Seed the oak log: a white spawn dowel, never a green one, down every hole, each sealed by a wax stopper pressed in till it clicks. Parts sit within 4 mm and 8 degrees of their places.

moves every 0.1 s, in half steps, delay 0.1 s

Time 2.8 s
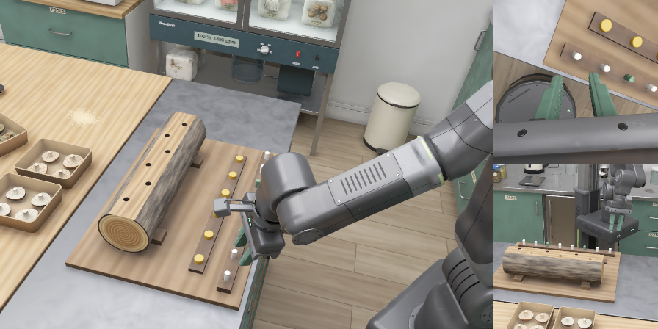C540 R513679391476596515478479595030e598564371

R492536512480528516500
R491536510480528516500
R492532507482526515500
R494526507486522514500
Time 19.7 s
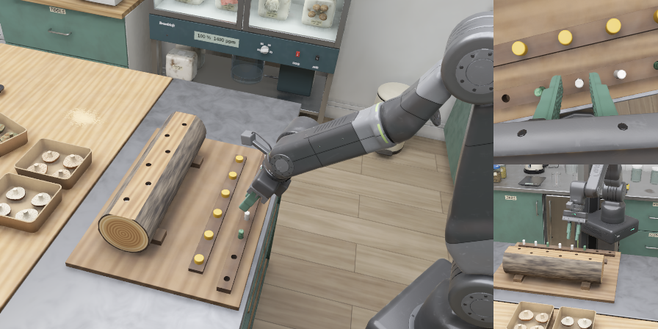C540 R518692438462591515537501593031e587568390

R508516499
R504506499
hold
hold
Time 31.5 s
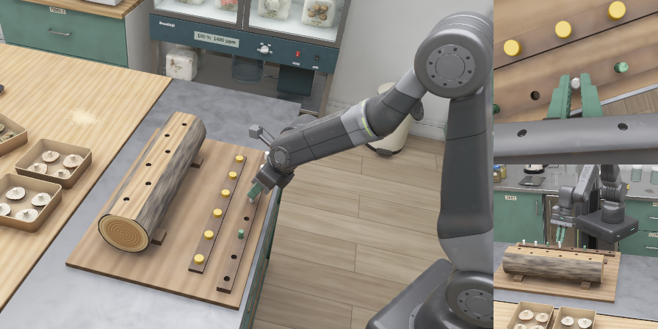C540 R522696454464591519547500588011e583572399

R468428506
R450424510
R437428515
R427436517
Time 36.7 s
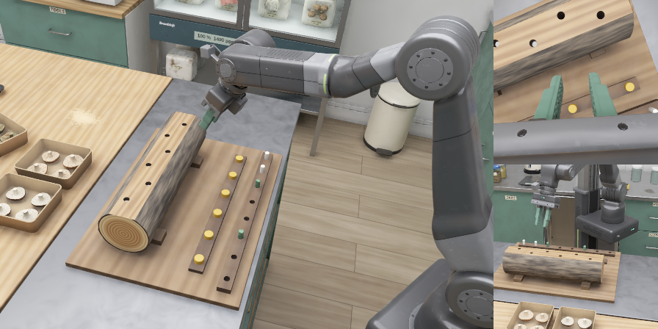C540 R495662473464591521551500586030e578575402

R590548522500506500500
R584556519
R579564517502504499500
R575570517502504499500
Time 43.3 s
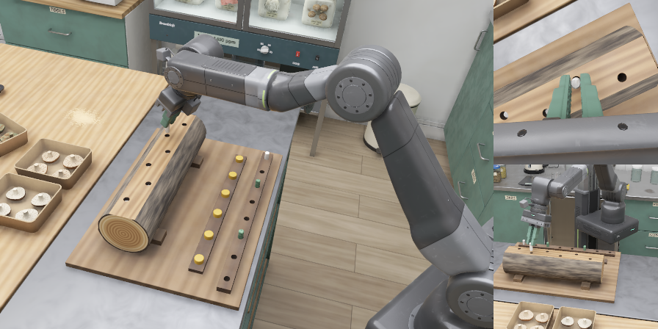C540 R467671482465591524557500582011e556593411

R502526499
R502530499
R502522499
hold
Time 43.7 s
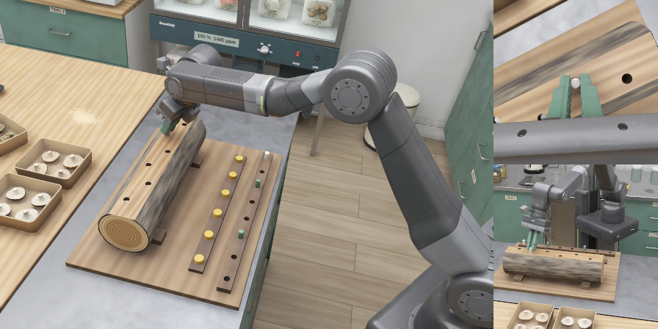C540 R467676483466591524557500582011e555595412

hold
hold
R502496499500502500515
hold
R502498499
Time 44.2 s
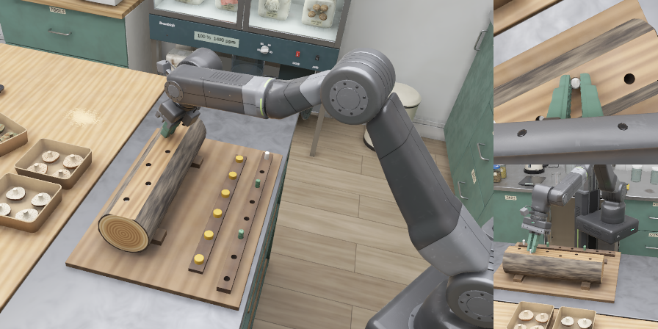C540 R467678483466591524558501582011e555595412

hold
hold
hold
hold
hold
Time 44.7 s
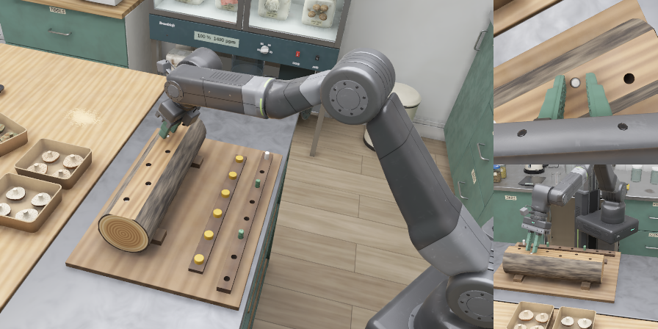C540 R467678483466591524558500581026e555595412

R504490499503500501505
R504476499
R510458498500500500500
R520442503
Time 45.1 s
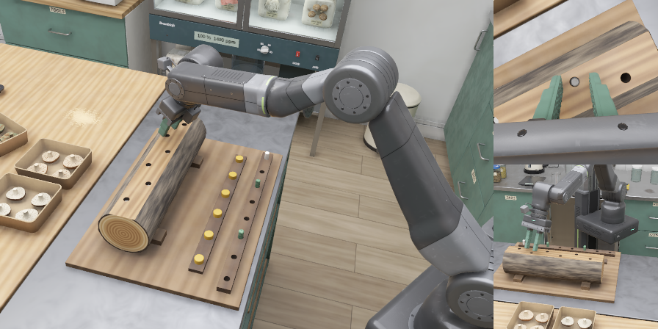C540 R467674483465590525558500581031e556594411

R541434508500502500500
R570436514500504500500
R591456519500504500500
R602482521
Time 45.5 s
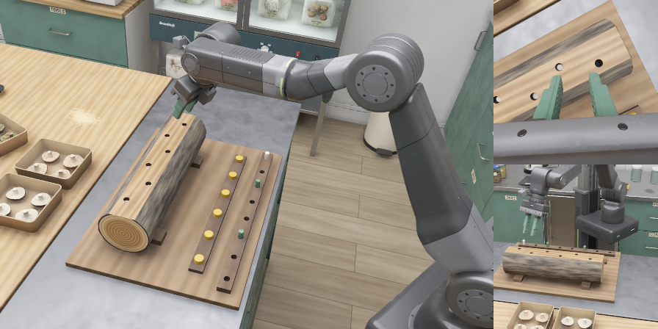C540 R478661485466591525560500580031e563587410

R604508520500502500500
R604524520500504500500
R601536519500504500500
R597546519500504500500
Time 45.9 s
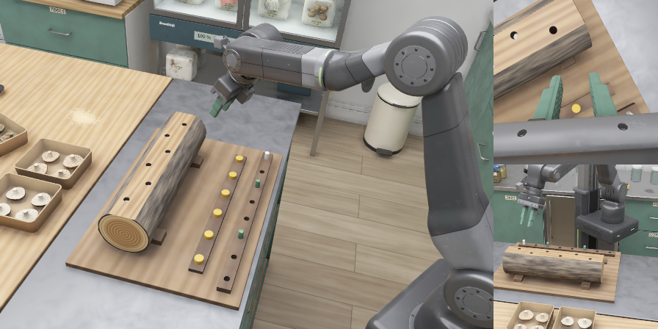C540 R500664490466590526561500579031e577578409

R590556517
R586564517500504500500
R580570514
R576576514
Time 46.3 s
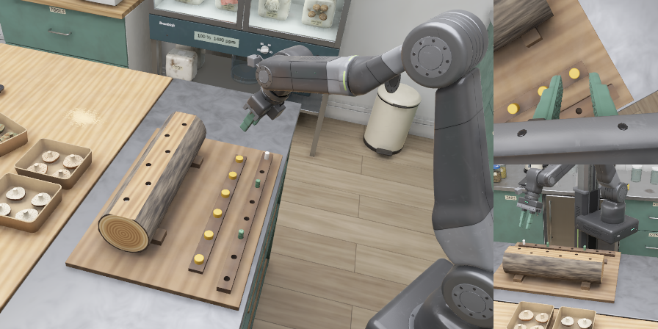C540 R522679494466590527563501577031e585576413

R564574512501502497500
R548564508502504499500
R531548503
R520532501500502500500
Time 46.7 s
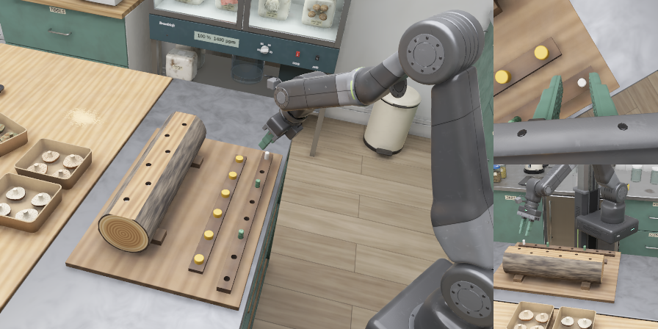C540 R532692496467590528564500576031e585578417

R511518500
hold
hold
hold
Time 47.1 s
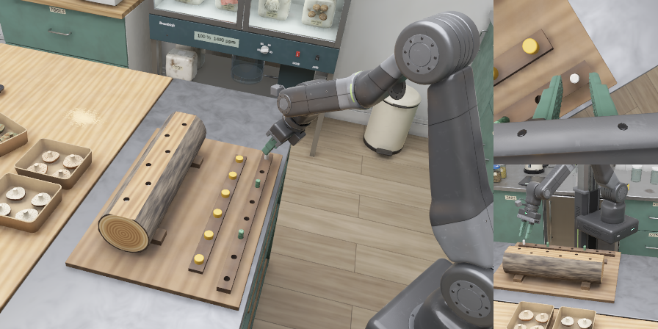C540 R534695497467590528565500576031e584579419

hold
R499498498
R497498497
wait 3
R498514501
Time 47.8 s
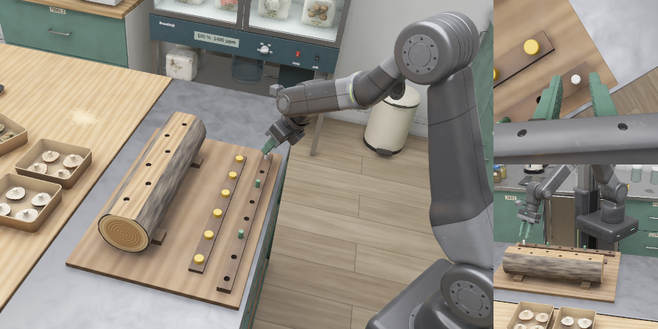C540 R533695497467590528565500576031e584579419

R494528502
R496526501
R499516498
R501506497
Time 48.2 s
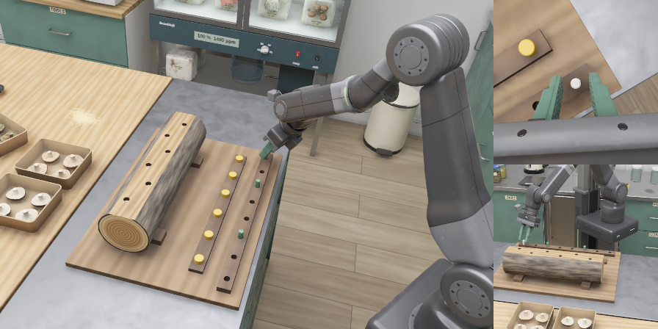C540 R533700497467590528565500576031e582581421

hold
R499498498500500500470
hold
hold
hold
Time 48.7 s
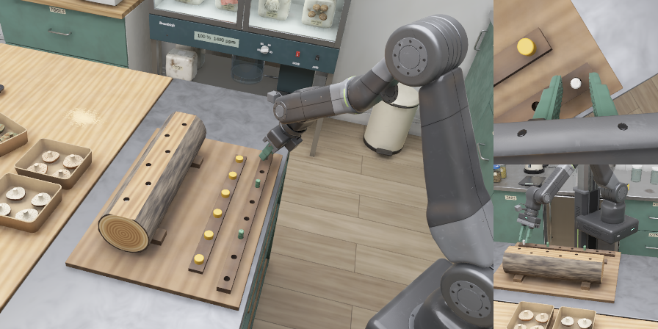C540 R533701497467590528565500576031e582582422

hold
hold
R501496497
R501482497
R499466498
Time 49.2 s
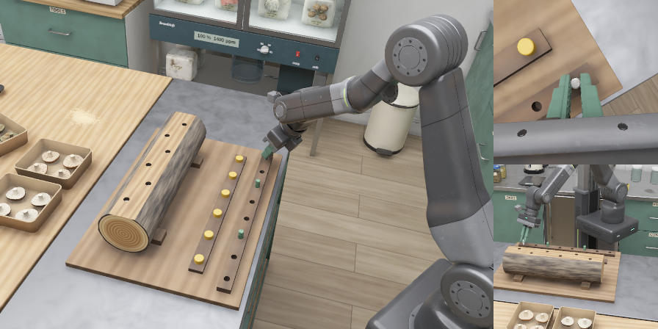C540 R533701497467590528565500576011e582582422

R493448498
R484438497
R464426496
R445422497
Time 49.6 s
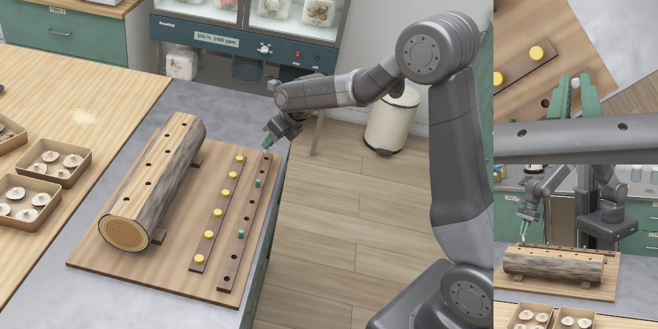C540 R531691497467590528565500576011e585578418

R430426497
R421436496
R412448495
R408456494
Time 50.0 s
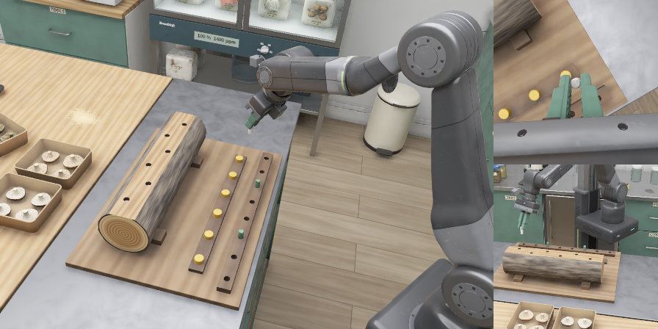C540 R517675497467590528565500576011e582577413

R404462496
R404470496
R404482494
R406492495
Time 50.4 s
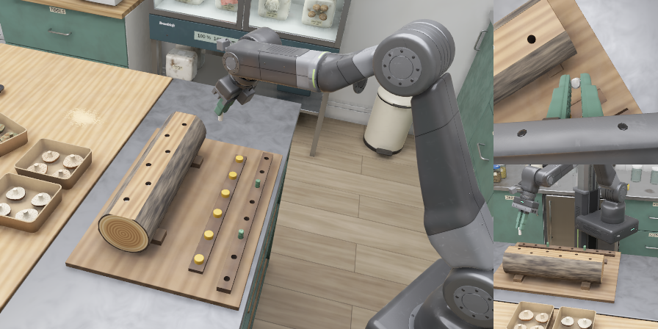C540 R496667496468590528565500576011e573583414

R419500494
R438506496
R463506497
R480504499
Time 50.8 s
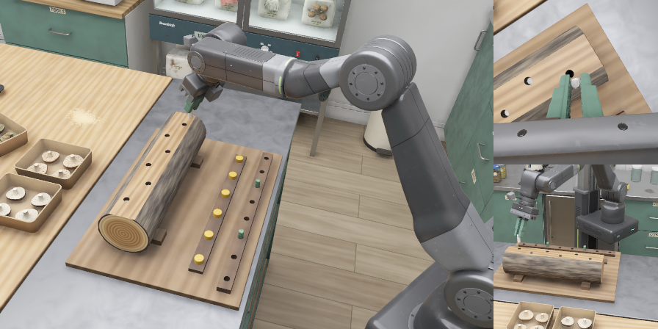C540 R479667496468590528565500576011e562591416

R493502498
hold
hold
hold
hold
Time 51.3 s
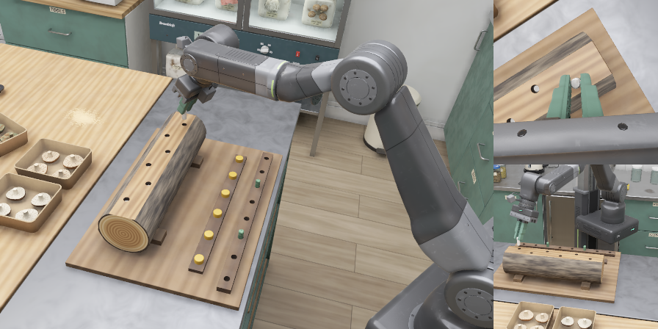C540 R476668496467590528565500576011e560593416

hold
R504498499
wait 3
R501510497
R501520497
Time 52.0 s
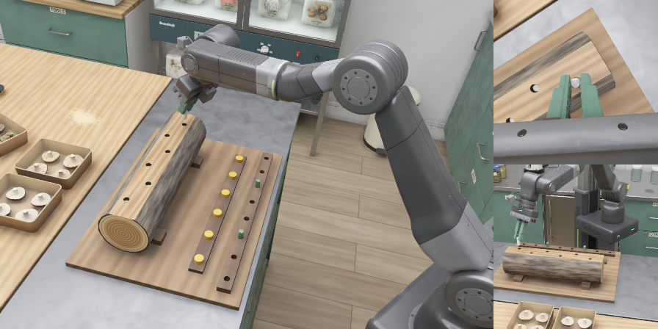C540 R476668496467590528565500576011e560593416

R501524497
R501522497
R502526499
R502530499
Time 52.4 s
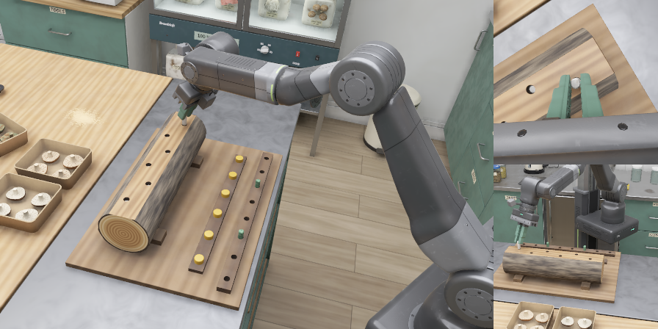C540 R476673496467590528565500576011e559594417

R502520499
R501506497
R501498497
hold
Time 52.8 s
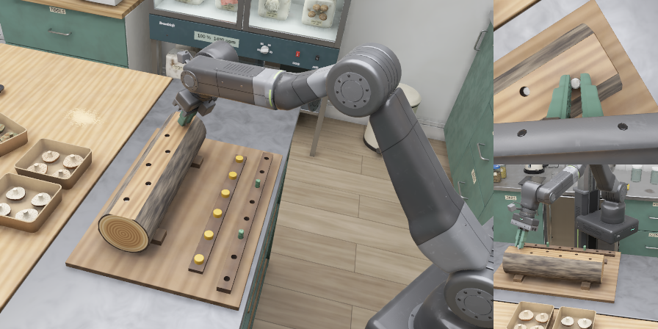C540 R476677496467590528565500576011e558595417

R502498499500500500515
hold
hold
hold
R501496497500500500512
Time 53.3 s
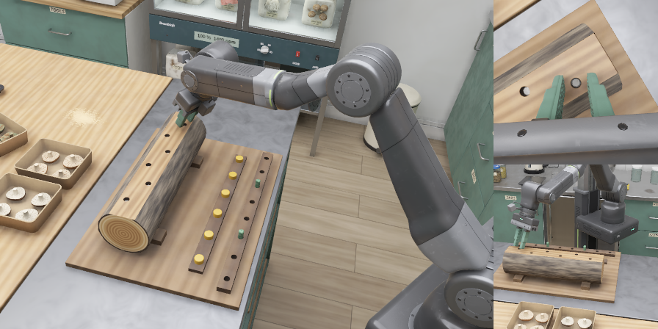C540 R476677496467590528565500576026e558595417

R501486497
R504472499
R508452499
R516438498500498500500
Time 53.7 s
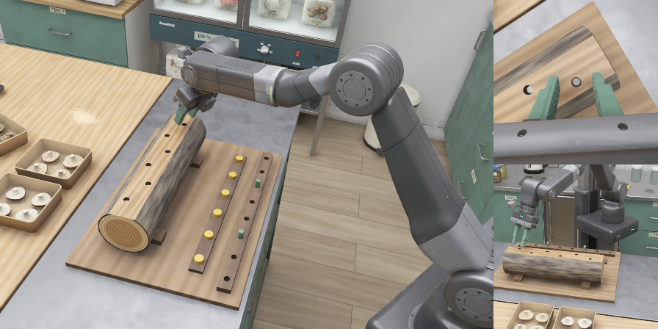C540 R476673496467590528565500576038e559594417

R537434497
R561444496
R578478498501498502500
R585518498
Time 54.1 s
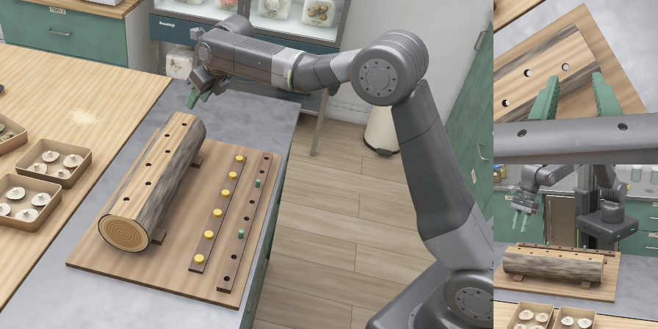C540 R486661495467590527564500577038e566587414

R578550496
R569566495502498499500
R560576494
R556580496
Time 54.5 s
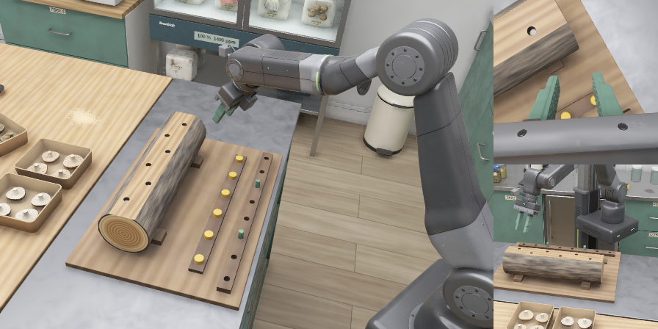C540 R502673495466590528563500578038e575581413

R548584497500498500500
R542584497
R531572497
R523556498
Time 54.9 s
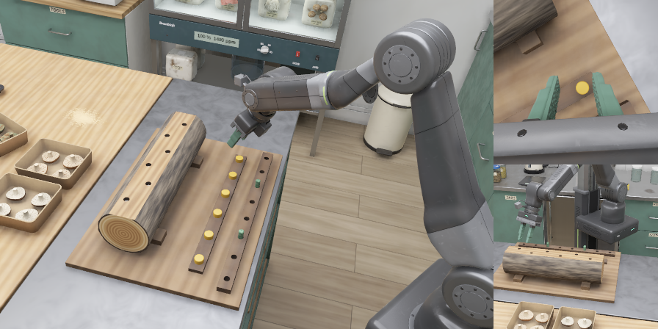C540 R511691494465590527562500578038e575582417

R514540497
R509524496
R504510499500498500500
hold
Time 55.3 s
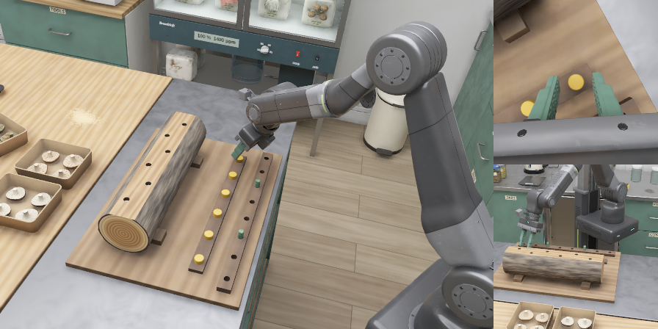C540 R514699494465590527562500579038e574585419

hold
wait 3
R499498496
hold
hold
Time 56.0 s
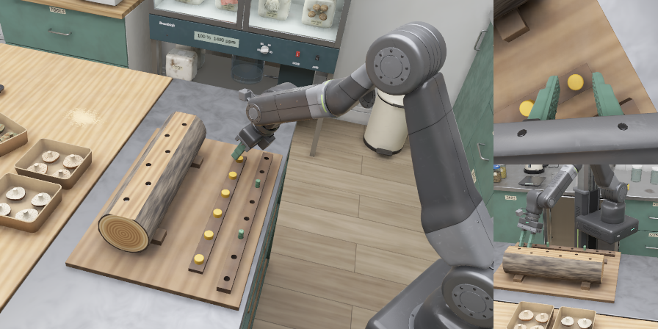C540 R514699494465590527561500579038e574585420

hold
R500510500
R499522503
R497522503
